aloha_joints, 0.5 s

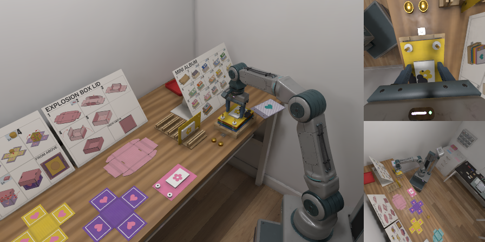R joints 47 22 5 79 -2 79 74, 443 -364 87, 0 0 -100, 90 -44 0, 68. Torso joints 229. Base. Camera 363 725 924, 24 -74 -63, -96 -27 -5
[0.816, 0.383, 0.079, 1.374, -0.029, 1.387, 1.290, 0.62, 0.229, 0.000, 0.000, 0.000]

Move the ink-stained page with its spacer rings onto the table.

[0.846, 0.386, 0.121, 1.397, -0.045, 1.361, 1.302, 0.49, 0.229, 0.000, 0.000, 0.000]
